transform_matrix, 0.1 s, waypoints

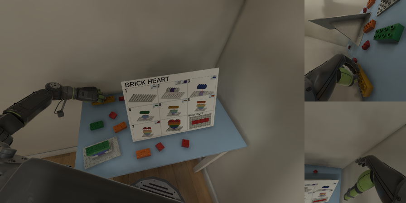R 586 -109 549, -1 0 -100, 100 0 -1, 96, tips 15 -12 123, 21 106 124, 4 106 125, -13 107 122, -28 104 102. L 474 421 35, 52 -12 -85, -11 97 -21, 4, tips 13 -38 124, 24 -58 125, 6 -57 125, -10 -40 66, -22 -39 60. Base. Camera 96 20 651, 58 15 -80, 25 -97 0
right matrix: 0.000 1.000 -0.007 0.586 1.000 0.000 -0.003 -0.109 -0.003 -0.007 -1.000 0.549; gripper: 0.096; thumb: 0.015 -0.012 0.123; index: 0.021 0.106 0.124; middle: 0.004 0.106 0.125; ring: -0.013 0.107 0.122; little: -0.028 0.104 0.102
left matrix: -0.846 -0.114 0.521 0.474 -0.203 0.972 -0.118 0.421 -0.493 -0.206 -0.845 0.035; gripper: 0.004; thumb: 0.013 -0.038 0.124; index: 0.024 -0.058 0.125; middle: 0.006 -0.057 0.125; ring: -0.010 -0.040 0.066; little: -0.022 -0.039 0.060
base: 0.000 0.000 0.000

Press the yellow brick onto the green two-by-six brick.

right matrix: 0.000 1.000 -0.004 0.584 1.000 0.000 -0.002 -0.108 -0.002 -0.004 -1.000 0.549
left matrix: -0.847 -0.113 0.519 0.446 -0.202 0.972 -0.117 0.423 -0.491 -0.204 -0.847 0.033; gripper: 0.006; thumb: 0.016 -0.036 0.125; index: 0.024 -0.057 0.126; middle: 0.006 -0.056 0.125; little: -0.021 -0.039 0.060
